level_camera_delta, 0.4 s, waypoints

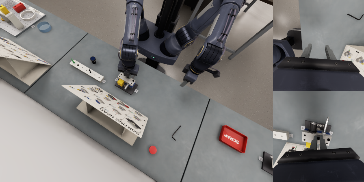R 8 680 382, 1 100 1, 97 0 -24, 8. L 319 591 319, 0 100 0, -50 0 -86, 48. Base. Camera 1648, 8 92 39, 100 -9 0

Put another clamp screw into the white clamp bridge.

R499500496499612501492 L500500500500501500499 B500501499
